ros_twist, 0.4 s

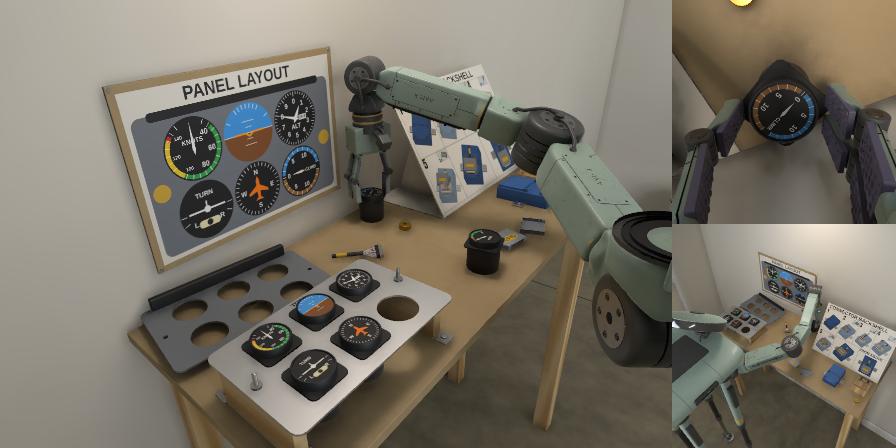R 798 -170 71, 0 0 -100, 41 91 0, 65. Base. Camera 198 537 459, 64 -63 -45, -72 -68 -7

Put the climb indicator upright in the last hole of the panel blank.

twist: {linear: {x: 0.002, y: 0.000, z: 0.000}, angular: {x: 0.00, y: 0.00, z: 0.02}}
gripper: {position: 0.047}
cmd_vel: {linear: {x: 0.000, y: 0.000}, angular: {z: 0.000}}
